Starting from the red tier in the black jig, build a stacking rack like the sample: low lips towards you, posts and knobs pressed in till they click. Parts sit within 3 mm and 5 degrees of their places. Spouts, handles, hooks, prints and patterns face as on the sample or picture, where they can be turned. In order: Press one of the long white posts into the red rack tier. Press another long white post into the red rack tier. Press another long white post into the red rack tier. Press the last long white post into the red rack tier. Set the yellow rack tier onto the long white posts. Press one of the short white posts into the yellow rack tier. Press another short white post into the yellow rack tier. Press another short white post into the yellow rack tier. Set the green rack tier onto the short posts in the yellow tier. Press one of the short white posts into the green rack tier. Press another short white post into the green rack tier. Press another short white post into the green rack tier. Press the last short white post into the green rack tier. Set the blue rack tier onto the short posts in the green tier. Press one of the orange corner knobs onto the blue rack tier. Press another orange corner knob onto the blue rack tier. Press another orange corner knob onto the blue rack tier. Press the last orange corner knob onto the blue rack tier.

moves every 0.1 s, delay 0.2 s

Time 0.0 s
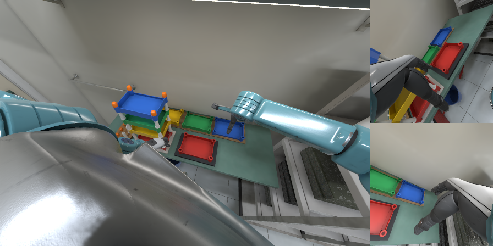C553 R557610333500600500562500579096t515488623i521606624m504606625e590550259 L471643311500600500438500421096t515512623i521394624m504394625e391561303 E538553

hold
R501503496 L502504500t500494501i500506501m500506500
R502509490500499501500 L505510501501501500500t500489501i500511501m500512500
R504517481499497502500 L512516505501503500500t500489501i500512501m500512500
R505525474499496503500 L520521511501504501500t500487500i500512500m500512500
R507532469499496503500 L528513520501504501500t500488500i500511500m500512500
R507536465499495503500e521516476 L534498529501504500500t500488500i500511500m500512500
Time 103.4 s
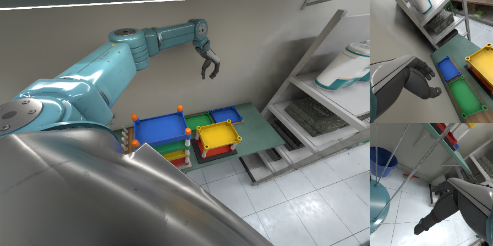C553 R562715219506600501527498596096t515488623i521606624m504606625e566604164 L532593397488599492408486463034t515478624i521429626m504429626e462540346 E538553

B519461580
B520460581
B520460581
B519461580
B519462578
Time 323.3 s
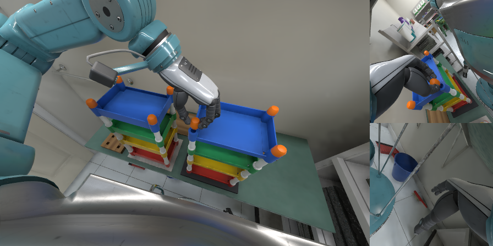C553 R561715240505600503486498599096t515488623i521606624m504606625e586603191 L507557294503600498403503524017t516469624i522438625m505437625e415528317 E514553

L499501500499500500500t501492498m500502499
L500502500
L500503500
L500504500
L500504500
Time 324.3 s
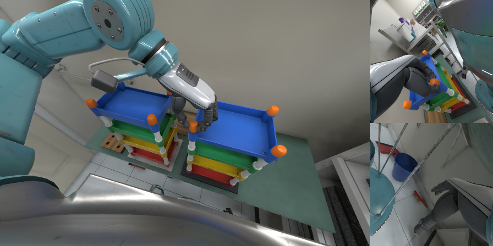C553 R561715240505600503486498599096t515488623i521606624m504606625e586603191 L506560293504600495403505524017t515470624i521438625m504437625e413531317 E514553

L500503500t500496499i500503499m500501499
L500505500t501500500i500501500m500501500
L500504500t500501500i500499500m500499500
Lt500502500i500498500m500498500
L500499500t500502500i500497500m500497500
L500496500501500500500t500503500i500497500m500497500e499493499
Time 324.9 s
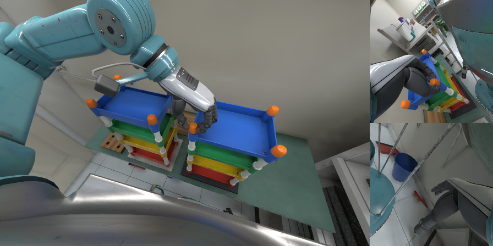C553 R561715240505600503486498599096t515488623i521606624m504606625e586603191 L506561293504600495403505524019t516471624i521437625m504437625e413531317 E514553

L503488499502500499500t500508500i500491500m500491500
L507482498503500499500i500491500m500491500
L514486497
L519493497
L514500499
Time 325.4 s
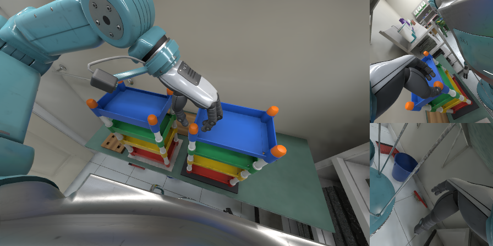C553 R561715240505600503486498599096t515488623i521606624m504606625e586603192 L508557293505600498403505524034t515478624i521429625m504429625e415528317 E514553

L506505500t500501500
L501509500
L500510499
L500511500
L500513500500500500500
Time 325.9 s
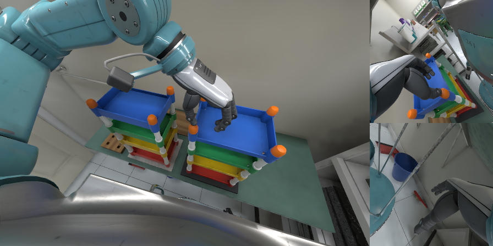C553 R561715240505600503486498599096t515488623i521606624m504606625e586603192 L513557292505600499403505524040t515481624i521426625m504426625e421527319 E514553

hold
Lt500500501
hold
hold
L500498501t500508501i500493500m500493500
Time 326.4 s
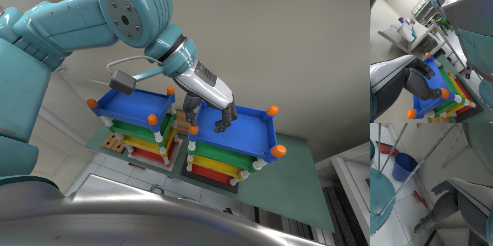C553 R561715240505600503486498599096t515488623i521606624m504606625e586603192 L513557292504600500403504524040t515481624i521426625m504426625e421527320 E514553

L499485500t500513501i500490500m500490500
L494471498
L487464496t500505500
L478463493e483482490
L470465491
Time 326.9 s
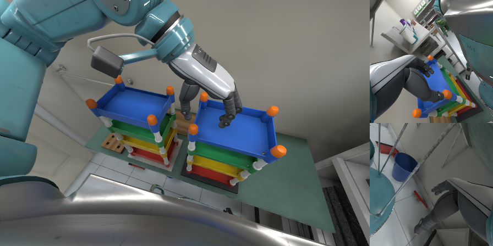C553 R561715240505600503486498599096t515488623i521606624m504606625e586603191 L510547291505600499403505524061t515492625i521416625m504416625e420522318 E514553

L467469489
L468474489
L474482491
L482489494
L492495498
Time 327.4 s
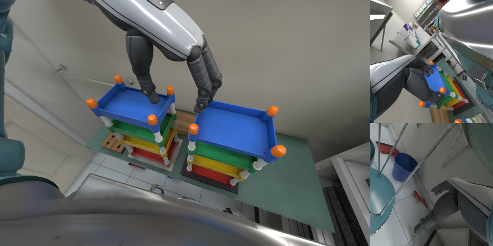C553 R561715240505600503486498599096t515488623i521606624m504606625e586603192 L496533287505600499403505524061t515492625i521416625m504416625e410517313 E514553

L498498500
hold
hold
hold
hold
